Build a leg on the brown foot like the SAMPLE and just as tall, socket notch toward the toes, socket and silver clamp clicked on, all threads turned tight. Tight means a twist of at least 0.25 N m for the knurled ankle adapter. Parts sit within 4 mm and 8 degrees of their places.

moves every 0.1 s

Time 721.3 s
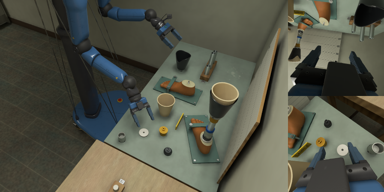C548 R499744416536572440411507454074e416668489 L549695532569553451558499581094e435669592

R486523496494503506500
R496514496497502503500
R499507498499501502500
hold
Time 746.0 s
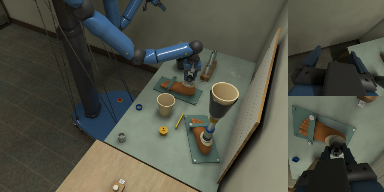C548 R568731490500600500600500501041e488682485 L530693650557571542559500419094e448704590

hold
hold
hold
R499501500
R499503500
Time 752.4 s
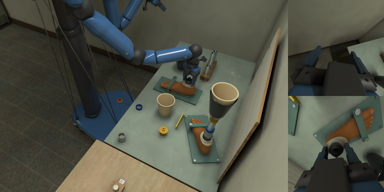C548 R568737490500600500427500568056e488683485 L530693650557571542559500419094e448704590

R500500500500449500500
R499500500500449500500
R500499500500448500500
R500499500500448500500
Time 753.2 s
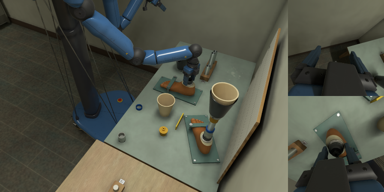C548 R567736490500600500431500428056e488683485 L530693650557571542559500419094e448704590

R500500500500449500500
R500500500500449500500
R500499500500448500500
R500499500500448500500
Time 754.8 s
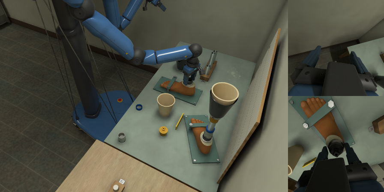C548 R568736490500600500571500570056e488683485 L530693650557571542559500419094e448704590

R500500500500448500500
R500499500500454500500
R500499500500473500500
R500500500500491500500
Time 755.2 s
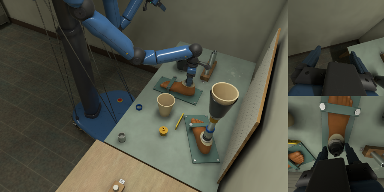C548 R568736490500600500517500599056e488683485 L530693650557571542559500419094e448704590

hold
R500499500500500500460
R499499500500500500460
R499500500500500500460
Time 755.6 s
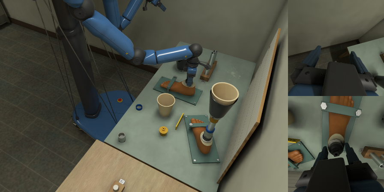C548 R568736490500600500516500599056e488683485 L530693650557571542559500419094e448704590

hold
R500500500500500500460
R500499500500500500460
R500499500500505500490
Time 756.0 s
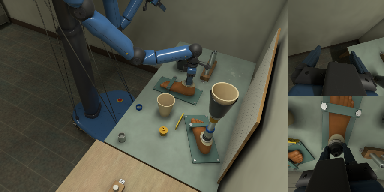C548 R567736490500600500516500599043e488683485 L530693650557571542559500419094e448704590

R500499500500524500490
R500500500500542500490
R500500500500550500500
R500500500500551500500
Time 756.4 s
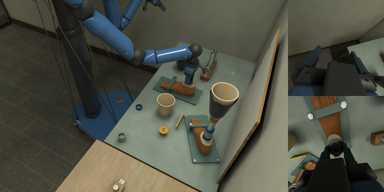C548 R567736490500600500564500577043e488683485 L530693650557571542559500419094e448704590

R500499500500551500500
R500499500500552500500
R500499499500552500500
R500499499500551500500
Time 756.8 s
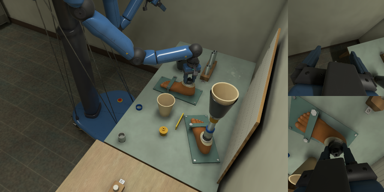C548 R568736490500600500599500510043e488683485 L530693650557571542559500419094e448704590

R500499499500551500500
R499500499500552500500
R499500499500552500500
R499500500500552500500
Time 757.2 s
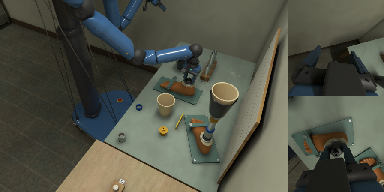C548 R568736490500600500578500438043e488682485 L530693650557571542559500419094e448704590

R499499500500552500500
R499499500500551500500
R499499500500551500500
R498499500500552500500
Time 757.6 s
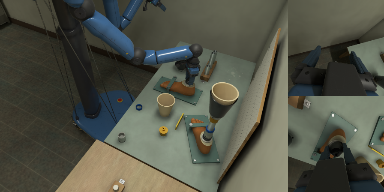C548 R568736490500600500512500401043e488682485 L530693650557571542559500419094e448704590

R498499500500552500500
R498499500500551500500
R498500500500551500500
R498500501500551500500
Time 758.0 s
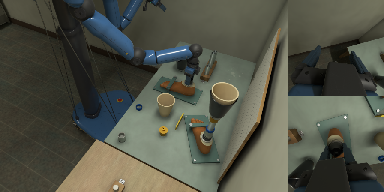C548 R568736490500600500439500421043e488683485 L530693650557571542559500419094e448704590

R499500501500552500500
R499500501500552500500
R499500501501551500500
R499499501501551500500
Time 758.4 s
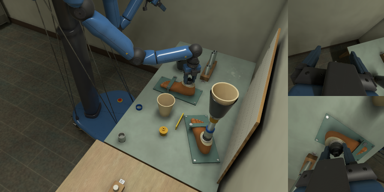C548 R568736490500600500401500487043e488683485 L530693650557571542559500419094e448704590

R499499501500551500500
R499499501500552500500
R499499501500552500500
R500500501501551500500
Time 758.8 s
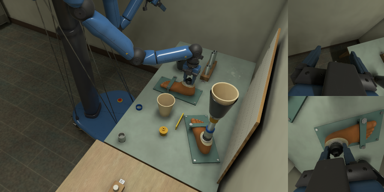C548 R567736490500600500420500561043e488683485 L530693650557571542559500419094e448704590

R500500501501551500500
R500500501500547500500
R500499501500528500500
hold
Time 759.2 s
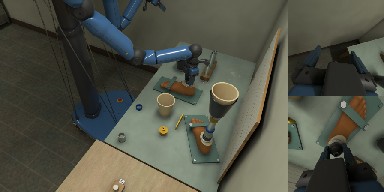C548 R567736490500600500471500596043e488683485 L530693650557571542559500419094e448704590

hold
R500499500500500500513
hold
hold
hold
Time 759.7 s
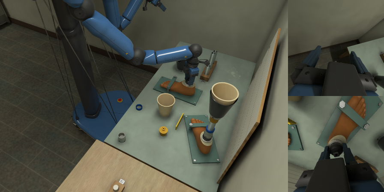C548 R567736490500600500472500596050e488683485 L530693650557571542559500419094e448704590

hold
R500500500
hold
R500500500500487500500
R500500500500466500500
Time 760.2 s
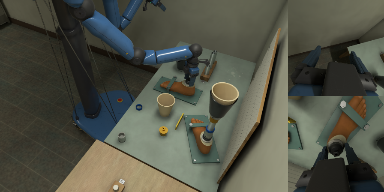C548 R568736490500600500464500593056e488683485 L530693650557571542559500419094e448704590

R500500500500452500500
R499500500500449500500
R499500500500449500500
R500499500500448500500
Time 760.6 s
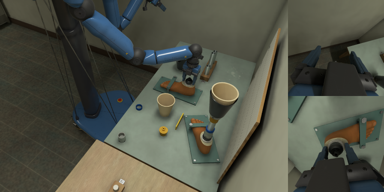C548 R567736490500600500411500545056e488683485 L530693650557571542559500419094e448704590

R500499500500448500500
R500500500500449500500
R500500500500449500500
R500500500500449500500
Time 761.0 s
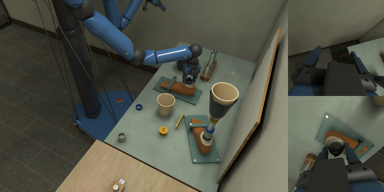C548 R568736490500600500405500469056e488683485 L530693650557571542559500419094e448704590

R500499500500449500500
R499499500500448500500
R500500500500448500500
R500500500500449500500
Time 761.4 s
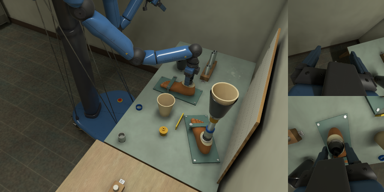C548 R567736490500600500455500411056e488683485 L530693650557571542559500419094e448704590

R500499500500449500500
R499500500500449500500
R500500500499449500500
R500500500499448500500
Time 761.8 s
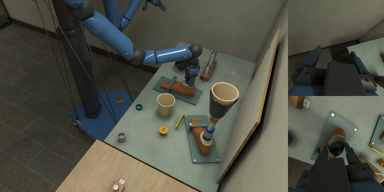C548 R567736490500600500530500404056e488683485 L530693650557571542559500419094e448704590

R500499500500448500500
R500499500500449500500
R500500500500449500500
R500500500500449500500
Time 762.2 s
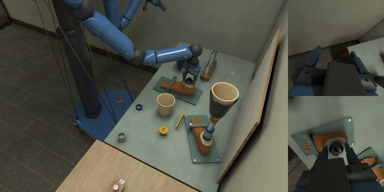C548 R568736490500600500588500453056e488683485 L530693650557571542559500419094e448704590

R500499500500448500500
R499499500500448500500
R499500500500449500500
R500500500500449500500
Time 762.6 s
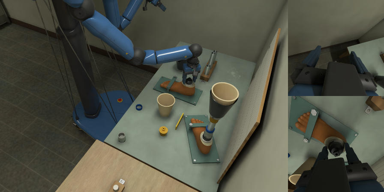C548 R567736490500600500596500529056e488683485 L530693650557571542559500419094e448704590

R500500500500449500500
R500500500500448500500
R500500500500448500500
R500499500500449499500
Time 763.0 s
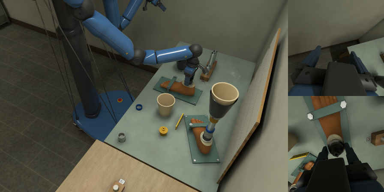C548 R568736490499600500548500588056e488682485 L530693650557571542559500419094e448704590

R500499500500462499500
R500500500500483500500
hold
R500500500500500500460
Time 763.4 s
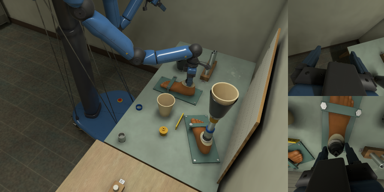C548 R568736490500600500516500599056e488683485 L530693650557571542559500419094e448704590

R499499500500500500460
R499499500500500500460
hold
R500500500500500500460
R500500500500500500460
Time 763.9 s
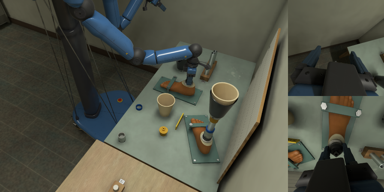C548 R567736490500600500515500599043e488683485 L530693650557571542559500419094e448704590

R500500500500500500490
R500500500500514500490
R500500500500535500490
R500500500500547500500
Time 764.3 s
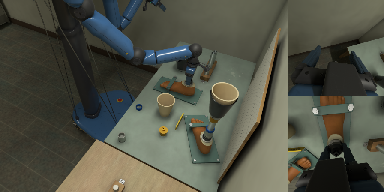C548 R567736490500600500548500588043e488683485 L530693650557571542559500419094e448704590

R500500500500551500500
R500500500500552500500
R500500500500551500500
R500500500500551500500
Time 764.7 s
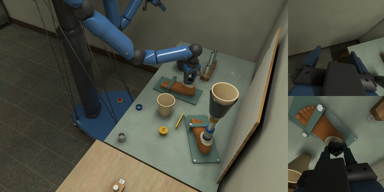C548 R568736490500600500595500530043e488683485 L530693650557571542559500419094e448704590

R500500500500551500500
R500500500500552500500
R499500499500552500500
R499500499500551500500
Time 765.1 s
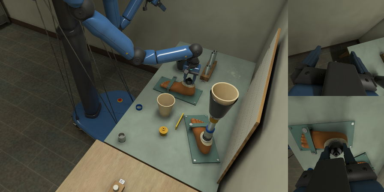C548 R568736490500600500589500454043e488682485 L530693650557571542559500419094e448704590

R499500500500551500500
R499500500500552500500
R499500500500552500500
R499500500500551500500
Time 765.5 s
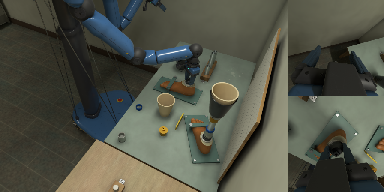C548 R568736490500600500531500405043e488682485 L530693650557571542559500419094e448704590

R499500500500551500500
R499500500500552500500
R499500500500552500500
R499500500500542500500
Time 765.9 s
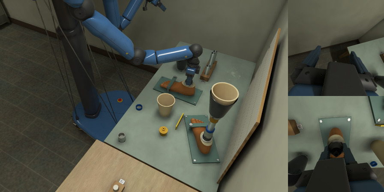C548 R568736490500600500457500410043e488682485 L530693650557571542559500419094e448704590

R499500500500528500500
R499500501500520500500
R499500501500518500500
R499500501500517500500
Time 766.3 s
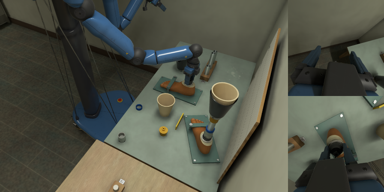C548 R568736490500600500431500428043e488682485 L530693650557571542559500419094e448704590

R499500501500517500500
R499500501500525500500
R499500501500539500500
R499500501500549500500
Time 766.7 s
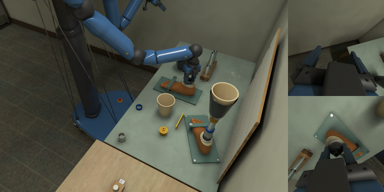C548 R568736490500600500405500468043e488682485 L530693650557571542559500419094e448704590

R499500501500551500500
R499500501500551500500
R499500501500551500500
R499500501500552500500
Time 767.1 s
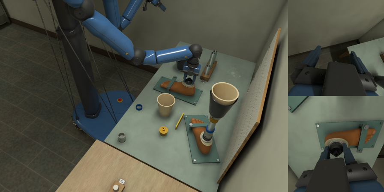C548 R568736490500600500410500543043e488683485 L530693650557571542559500419094e448704590

R500500501500552500500
R500500501500543500500
R500500501500528500500
R500500501500519500500
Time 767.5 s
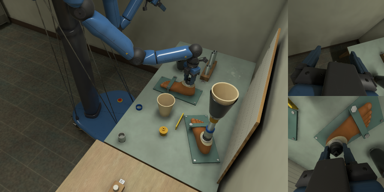C548 R567736490500600500447500584043e488683485 L530693650557571542559500419094e448704590

R500500501500517500500
R500500501500517500500
R500500501500517500500
R500500500500512500500
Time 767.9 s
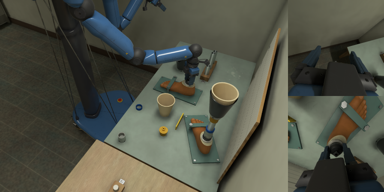C548 R567736490500600500469500595043e488683485 L530693650557571542559500419094e448704590

R500500500500505500500
hold
hold
R500500501500500500513
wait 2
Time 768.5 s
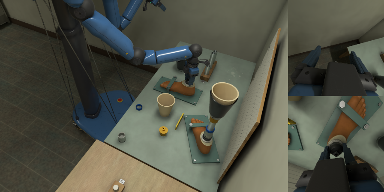C548 R567736490500600500472500596044e488683485 L530693650557571542559500419094e448704590

hold
R500500500
hold
R500500499500495500500
